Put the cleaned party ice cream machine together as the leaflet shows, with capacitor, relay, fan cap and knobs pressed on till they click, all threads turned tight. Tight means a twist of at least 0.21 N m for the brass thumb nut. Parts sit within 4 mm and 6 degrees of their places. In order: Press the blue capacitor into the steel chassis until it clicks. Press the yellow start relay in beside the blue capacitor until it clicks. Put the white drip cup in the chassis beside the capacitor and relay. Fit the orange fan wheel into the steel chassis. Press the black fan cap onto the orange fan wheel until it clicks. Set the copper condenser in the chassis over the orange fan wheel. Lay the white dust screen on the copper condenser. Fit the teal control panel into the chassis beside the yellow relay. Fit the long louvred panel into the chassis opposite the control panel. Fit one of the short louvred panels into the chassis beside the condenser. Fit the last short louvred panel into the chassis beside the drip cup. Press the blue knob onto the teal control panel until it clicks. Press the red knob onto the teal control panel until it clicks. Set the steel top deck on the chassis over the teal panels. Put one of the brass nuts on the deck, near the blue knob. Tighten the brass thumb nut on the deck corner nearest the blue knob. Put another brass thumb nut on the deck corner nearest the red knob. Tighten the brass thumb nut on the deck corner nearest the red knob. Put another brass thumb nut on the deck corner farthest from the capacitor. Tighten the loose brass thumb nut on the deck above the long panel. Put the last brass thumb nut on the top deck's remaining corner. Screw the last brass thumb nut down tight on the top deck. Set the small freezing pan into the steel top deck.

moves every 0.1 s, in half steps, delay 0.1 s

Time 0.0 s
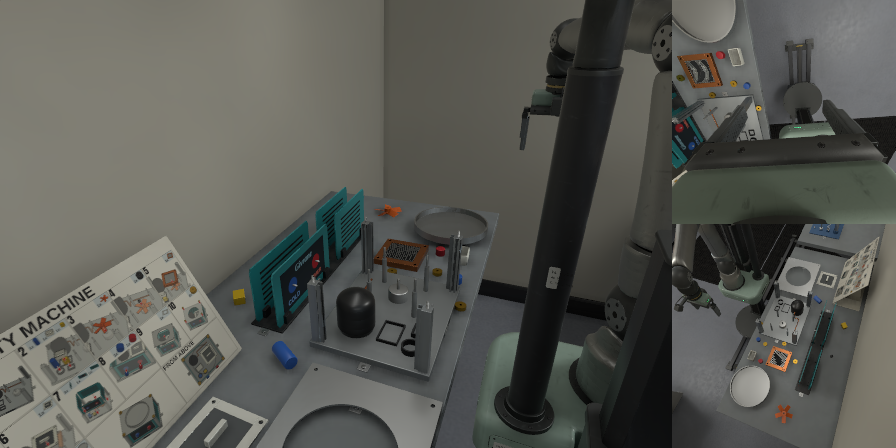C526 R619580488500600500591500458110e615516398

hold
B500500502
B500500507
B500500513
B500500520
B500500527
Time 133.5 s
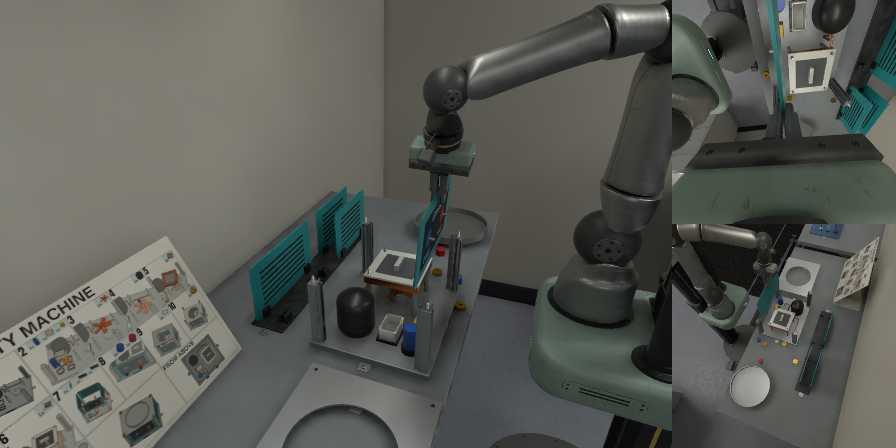C526 R551591448508597524409497541004e635515433

R510516497
R503510501
hold
hold
hold
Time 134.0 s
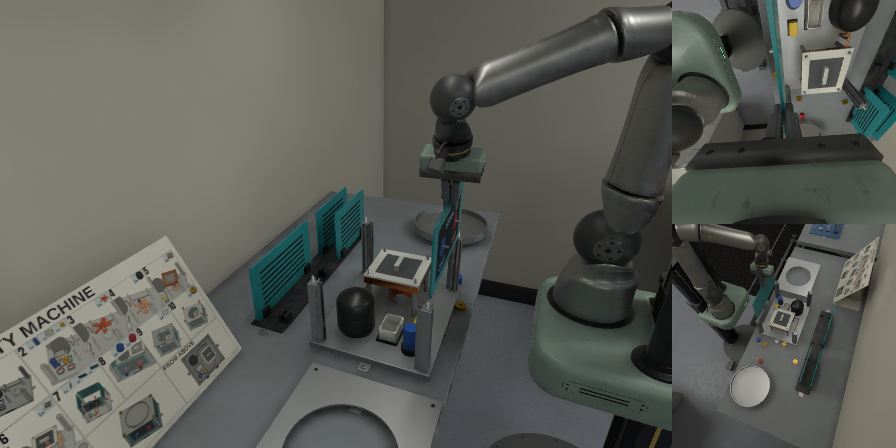C526 R553594447511597524409500542004e635515432

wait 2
R498504501499500498500
R496510502
R496514502
R500514500
R502516499
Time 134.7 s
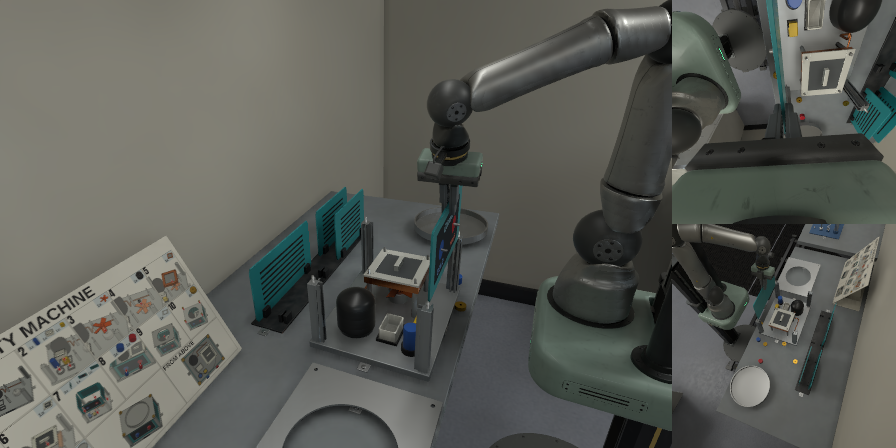C526 R553597447511597523409500542004e634515433

R500516500
hold
R501502502
hold
hold
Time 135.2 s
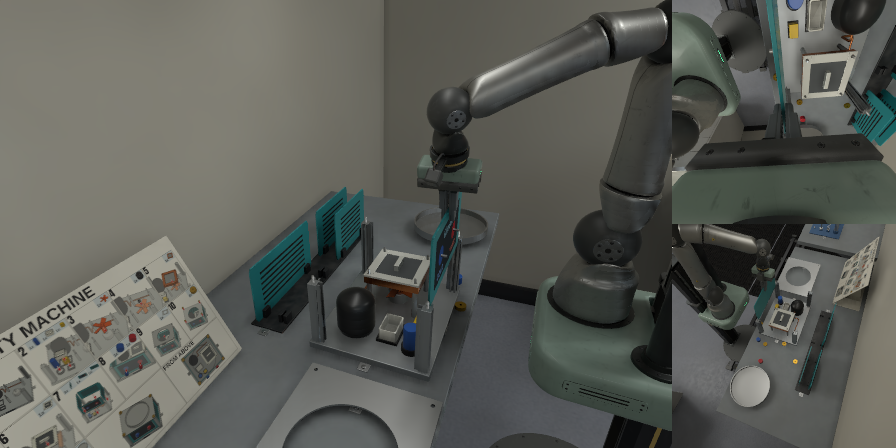C526 R553599447511597523409500542004e633515434

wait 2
R500510500
R500526500
R500548500
R501566502
R501580502
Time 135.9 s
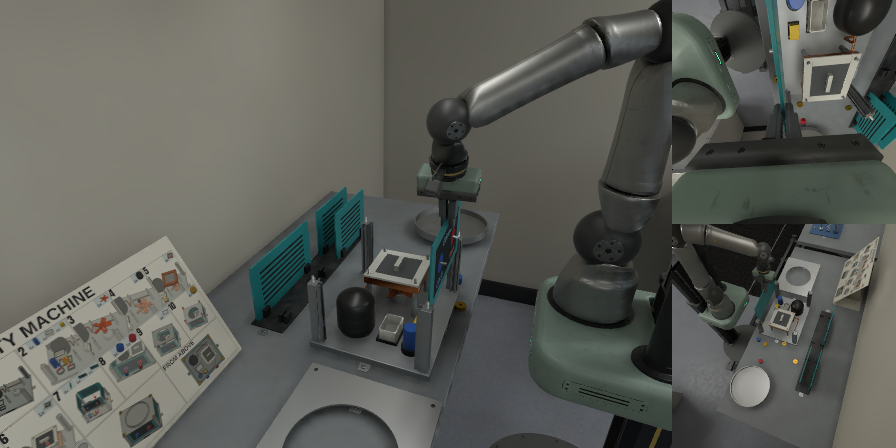C526 R553605447511597523409500542004e630515435

R500586500
R500584500
R501576502
R501556502
R501538502
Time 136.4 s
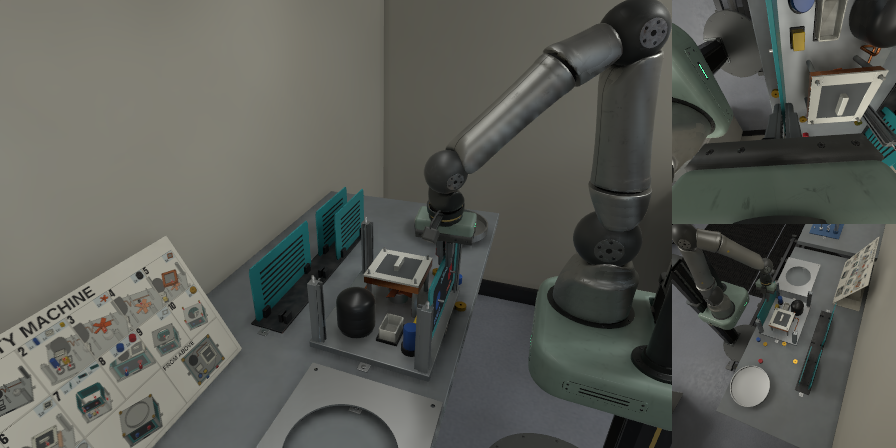C526 R553630447511597523409500542004e615516441

R501522502
R501512502
hold
hold
hold
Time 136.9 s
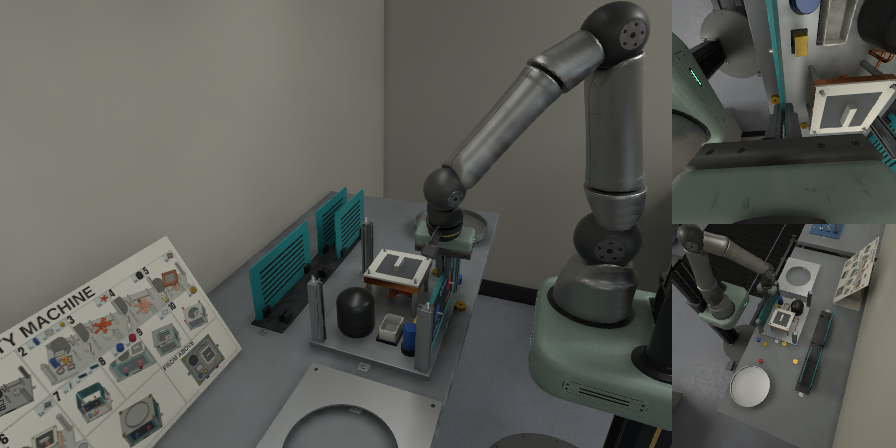C526 R553634447511596524409500542004e613517442

R499502503498500501512
hold
hold
hold
R502494499
R500488500
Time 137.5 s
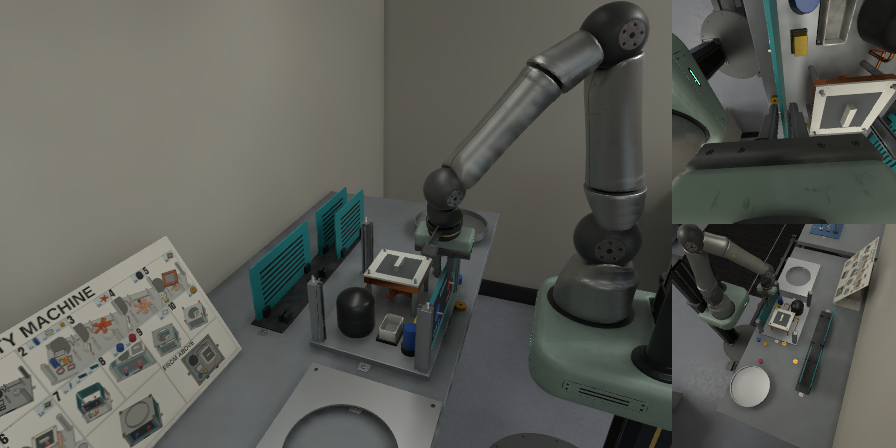C526 R553634447511597523409500542016e613517442

R500476500
R500464500
R500464500
R500474500
R500484500
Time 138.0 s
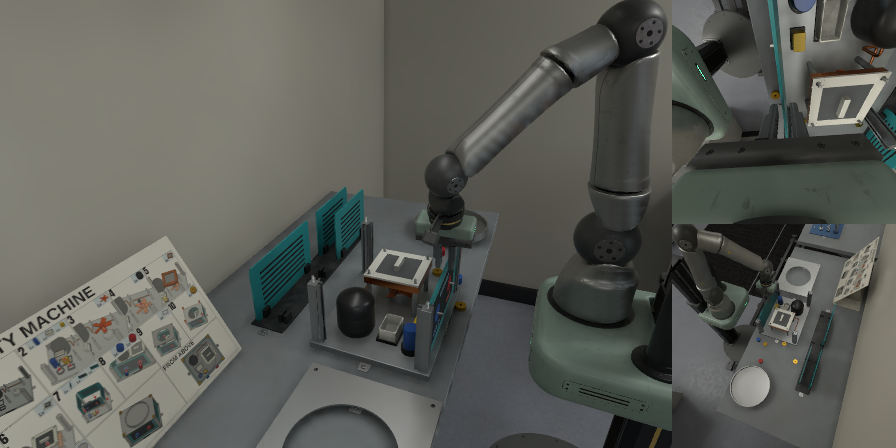C526 R553627447511597523409500542016e619516440

hold
hold
hold
hold
R489492506498500501512
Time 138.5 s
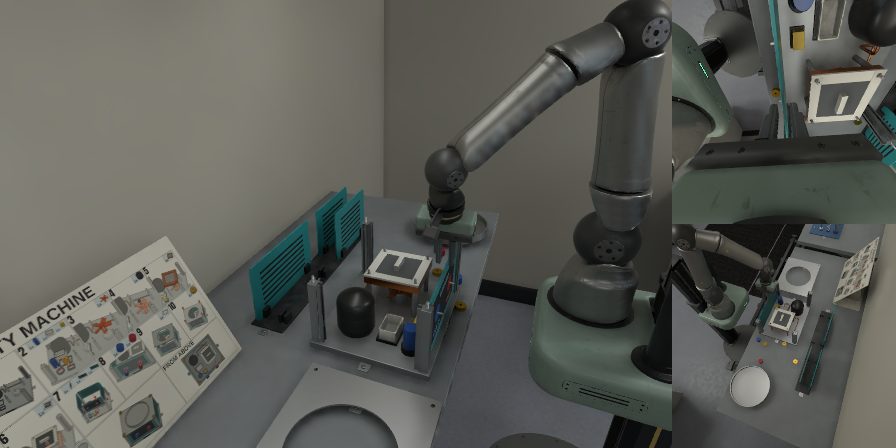C526 R553625447511597523409500542016e620516439

R474482511
R447480524494500501500
R418482537488500504500
R396488548486500507500
R388492553486500507500e427524559
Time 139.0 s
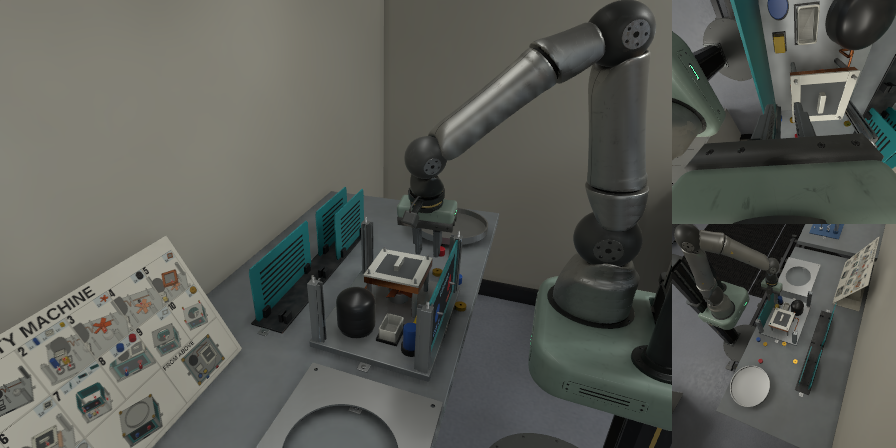C526 R541621452510598518409501542028e613517444

R383496553484500508500
R381498554482500509500
R382498551483500511500
R383500553483500511500
R383500553483500511500
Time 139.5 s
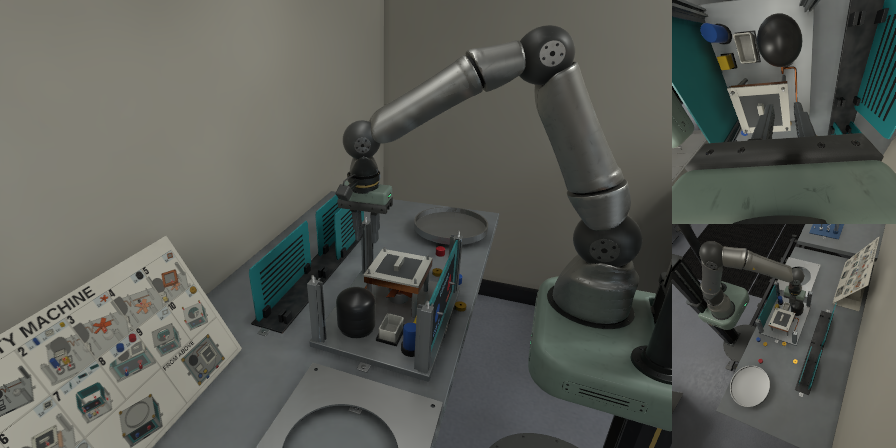C526 R506620468501600501409501542028e587529463

R380502552485500510500
R380502552484500508500
R384500550486500507500
R397500545489500508500
R410500539490500507500
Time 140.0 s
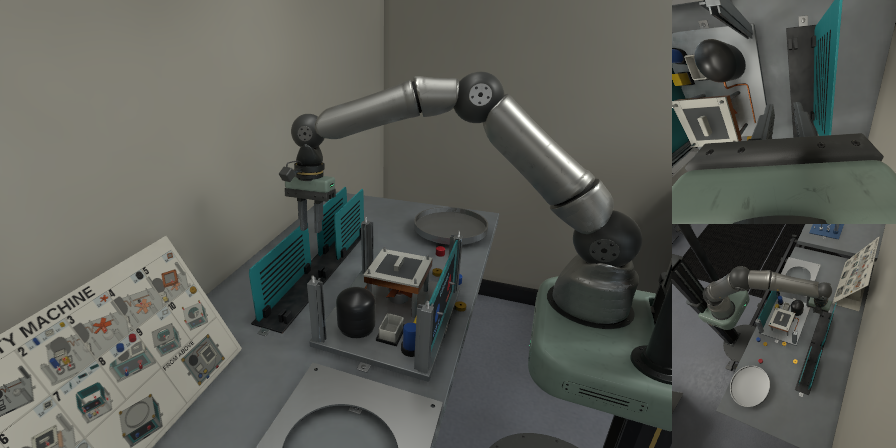C526 R476620480495599487409501542028e567548474

R430508530494500506500
R453522518497500504500
R475524509
R490520503498500501500
R497512499
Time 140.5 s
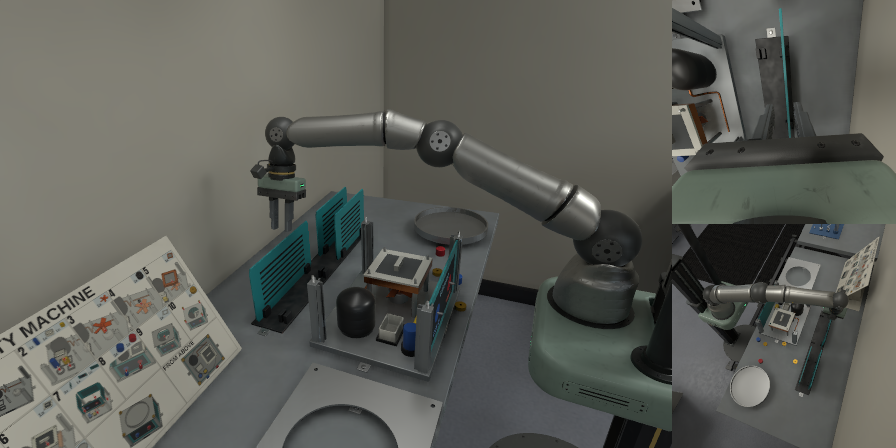C526 R460623487492598482409500542028e552570476

hold
hold
hold
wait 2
R498506501
R496514502
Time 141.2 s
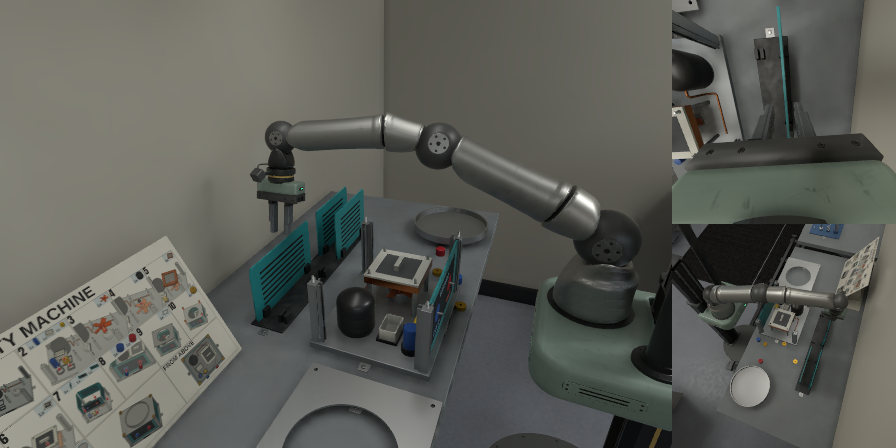C526 R460625487492598481409500542028e552570476

R496528502
R498540501501500502500
R499542503
R500536500
R500528500
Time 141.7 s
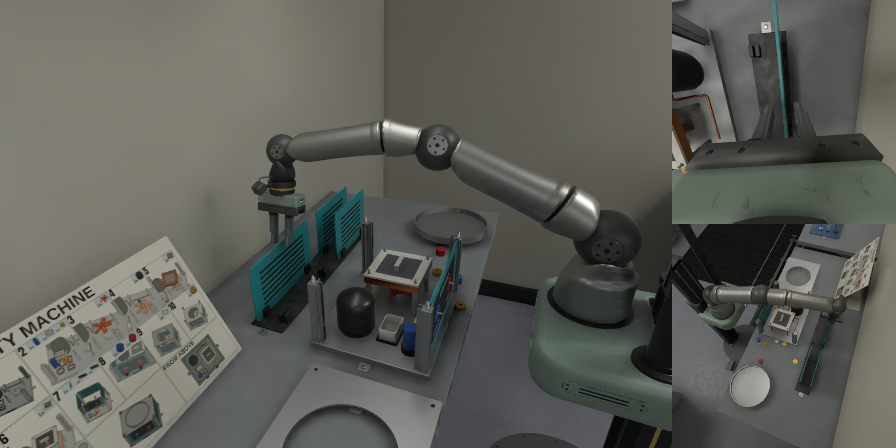C526 R459635488491598481409500542028e552572478

R500516500
R500506500
R500502500
hold
hold
R500500500500500500472
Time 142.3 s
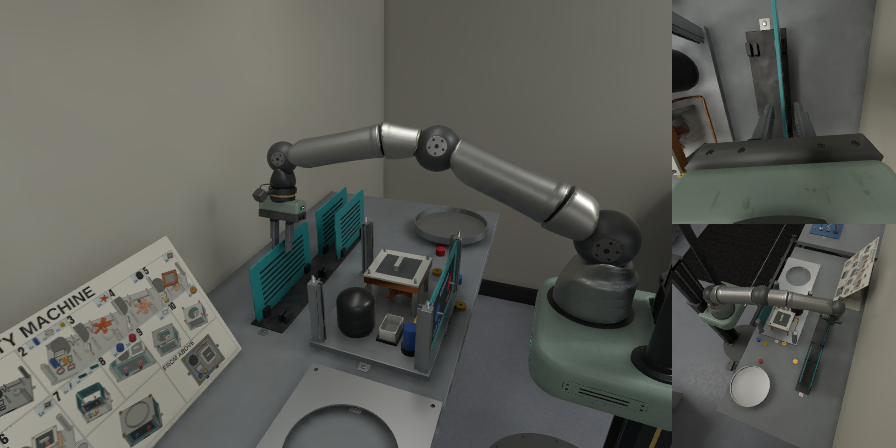C526 R459637488491598481409500542028e552572478

hold
hold
hold
R500494500
R500482500
R500468500
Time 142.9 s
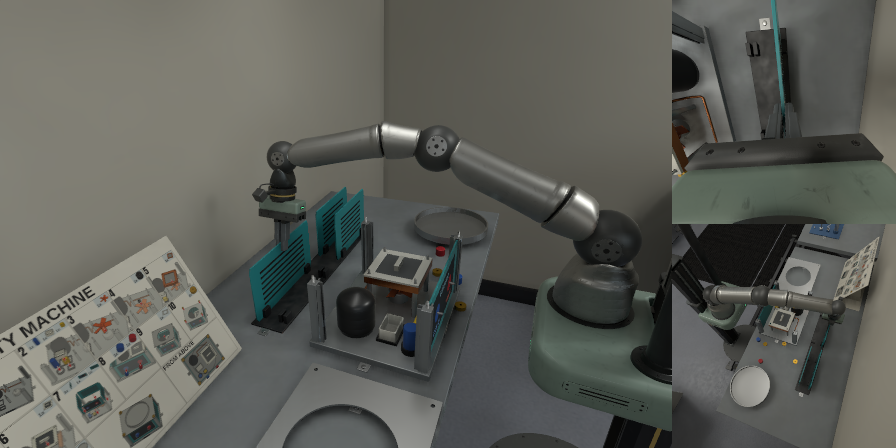C526 R459637488491598481409500542004e552572478

R500462500
R500454500
R500442500
R505422497
R514402493
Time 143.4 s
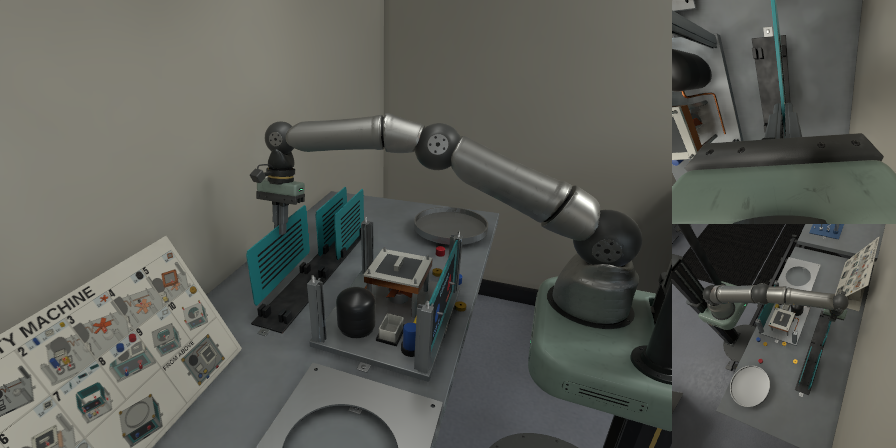C526 R459621488491598481409500542004e552570475

R535390484
R557392475
R577408466
R593430458
R604452452499500498500
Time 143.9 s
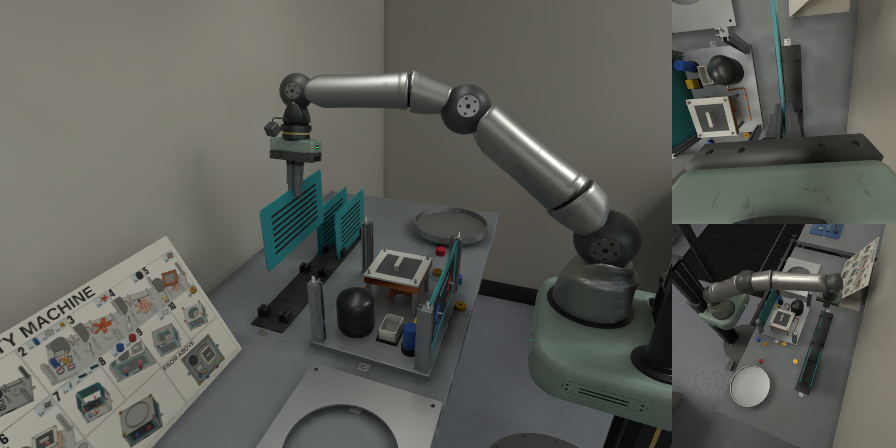C526 R474597481491598481409499542004e564551474

R605470454
R589486460
R566500470
R536510483
R513514495
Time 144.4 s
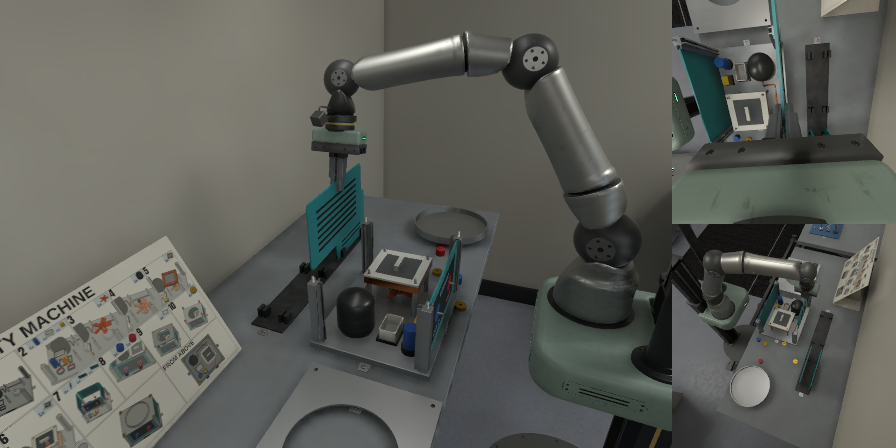C526 R498592471491598481409500542004e592528466

R503510501
hold
R500500500
hold
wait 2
R500504500
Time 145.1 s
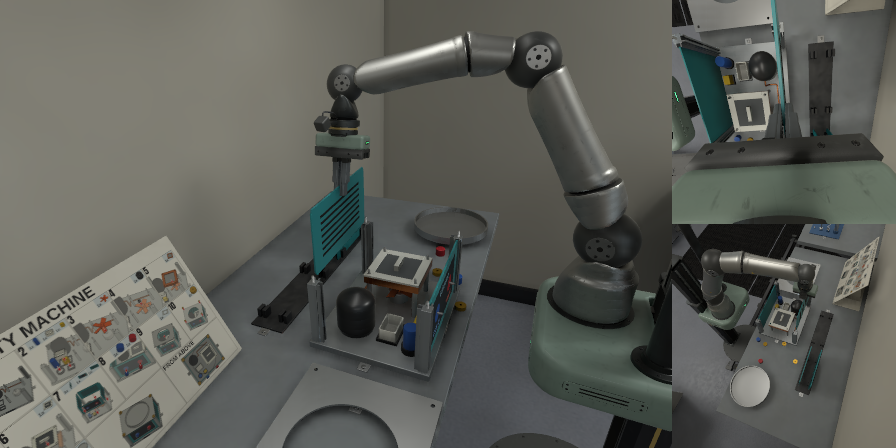C526 R498594471491598481409500542004e592528466

R500510500
R500514500
R500516500
R500516500
R501514502
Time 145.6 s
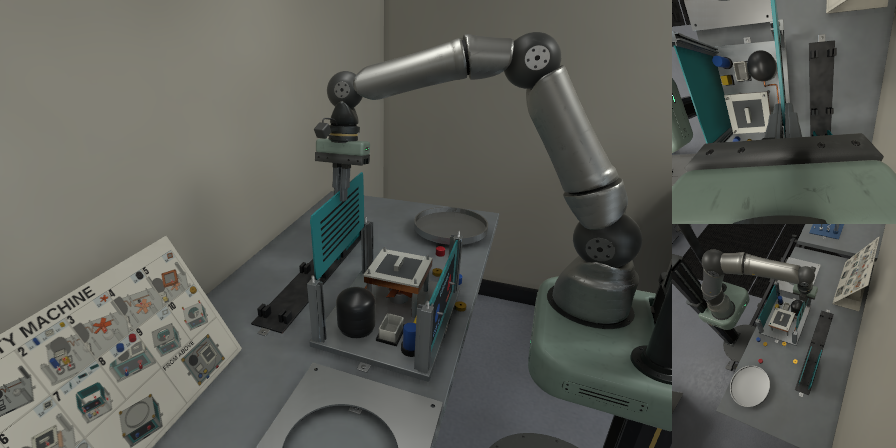C526 R498598471491598481409500542004e591528466

R501508502
hold
hold
hold
R500510500
R500524500
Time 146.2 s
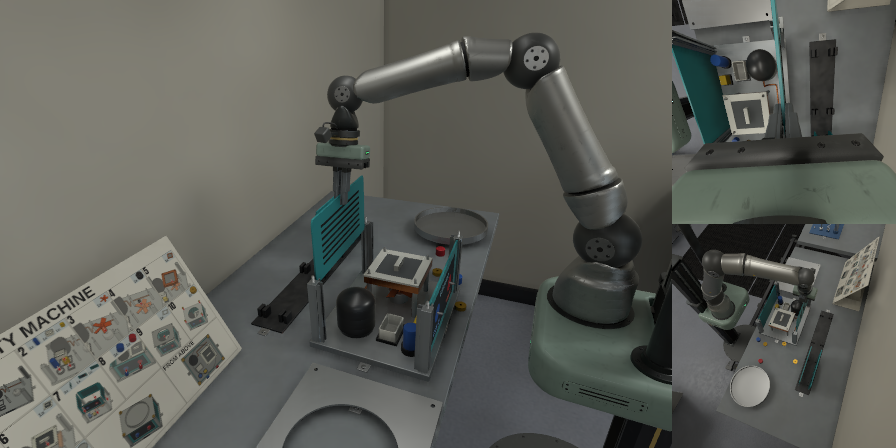C526 R498600471491598481409500542004e591528467

R500548500
R499566498
R500580500
R500586500e483516523
R500584500e481518524
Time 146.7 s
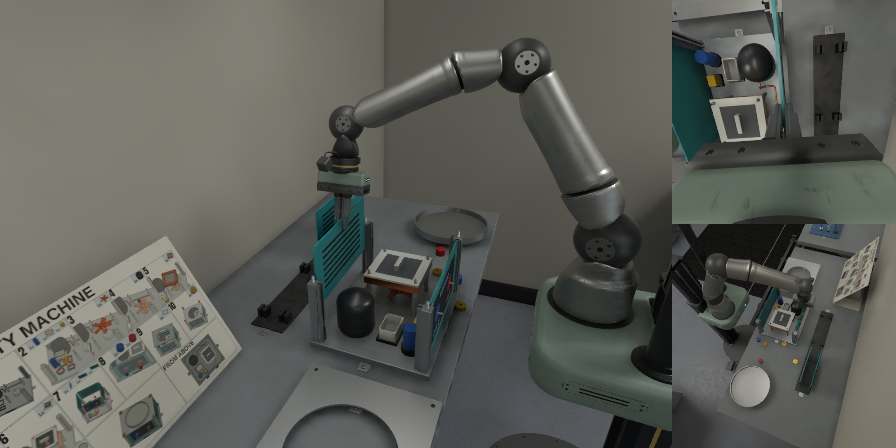C526 R498620471491598481409500542004e587531470

R500574500
R502556499
R502536499
R500520500
R500510500
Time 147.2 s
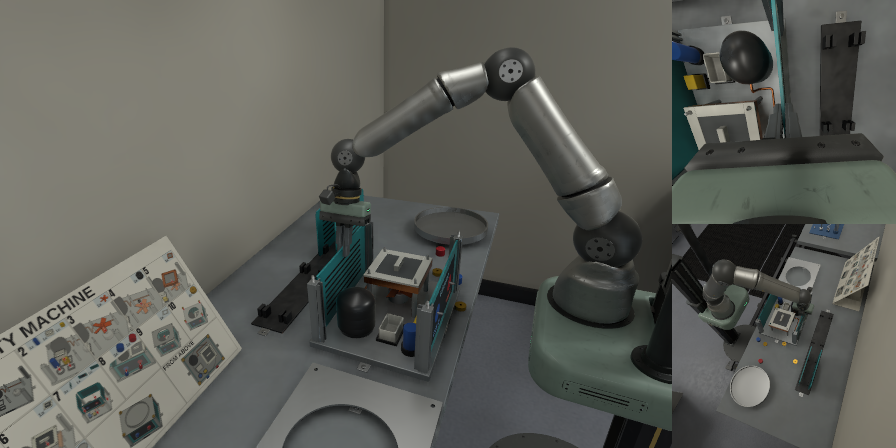C526 R498634471491598481409500542004e583535474

hold
R500502500
hold
hold
R500504500500500500512
hold
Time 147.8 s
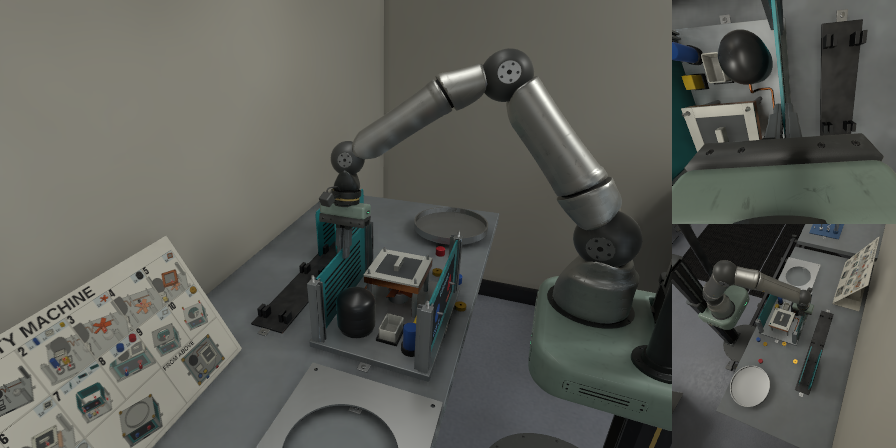C526 R498634471491598481409500542006e583535474

R500502500
hold
R500498500
R500492500
R500482500
R500470500
